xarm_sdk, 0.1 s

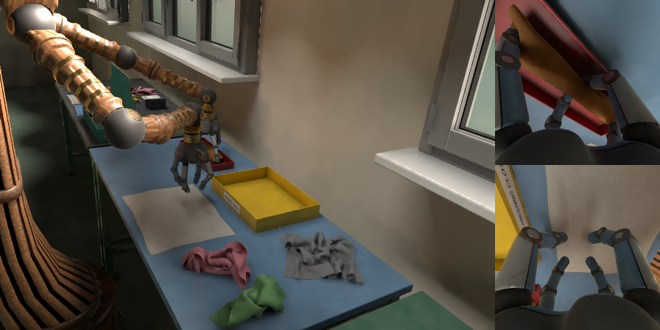R 559 -322 88, 0 0 -100, -69 72 0, 60, tips 0 -40 179, 40 0 179, 0 40 179, -39 0 179. L 816 95 27, 0 0 -100, 100 -2 0, 15, tips 0 17 175, 123 0 173, 0 -17 175, -123 0 173. Base. Camera -2 -1652 808, 48 78 -40, 87 -50 6
right.set_servo_cartesian([559.2, -321.5, 88.3, -179.9, 0.3, -136.2])
right.set_gripper_position(259)
right.move_thumb(0.0, -39.6, 178.6)
right.move_index(39.5, 0.3, 179.1)
right.move_middle(0.0, 39.5, 178.8)
right.move_ring(-39.3, 0.2, 178.8)
left.set_servo_cartesian([816.3, 95.5, 27.0, 179.9, 0.0, 88.9])
left.set_gripper_position(66)
left.move_thumb(0.0, 17.4, 175.5)
left.move_index(123.0, -0.5, 173.4)
left.move_middle(-0.1, -17.3, 175.0)
left.move_ring(-123.2, -0.5, 173.4)
base.move(0.0, 0.0, 0.0)

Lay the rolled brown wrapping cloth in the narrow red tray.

right.set_servo_cartesian([559.4, -321.4, 88.4, -179.9, 0.2, -136.2])
right.move_thumb(0.0, -39.7, 178.6)
right.move_index(39.6, 0.4, 179.1)
right.move_middle(0.0, 39.8, 179.4)
right.move_ring(-39.6, 0.4, 178.6)
left.set_servo_cartesian([815.2, 95.4, 28.3, 179.8, 0.0, 89.0])
left.set_gripper_position(212)
left.move_thumb(0.0, 35.5, 178.7)
left.move_index(144.5, -0.5, 159.0)
left.move_middle(-0.1, -35.3, 178.6)
left.move_ring(-139.8, -0.5, 162.6)
base.move(0.1, 0.0, 0.0)
